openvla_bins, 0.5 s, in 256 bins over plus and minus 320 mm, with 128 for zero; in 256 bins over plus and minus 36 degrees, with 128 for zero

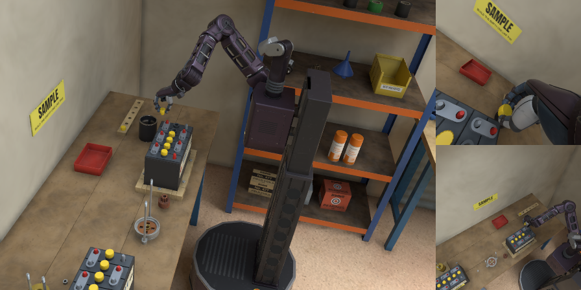R -217 -140 1792, -14 79 59, -93 -31 18, 17, tips 12 25 104, 20 54 105, 4 55 105, -8 35 47, -18 35 43. Base. Camera 2011, 13 -79 -59

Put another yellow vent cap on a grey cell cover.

144 140 126 125 149 144 6 128 128 128 128 128 128 128 128 128 128 128 128 128 128 128 128 128 128
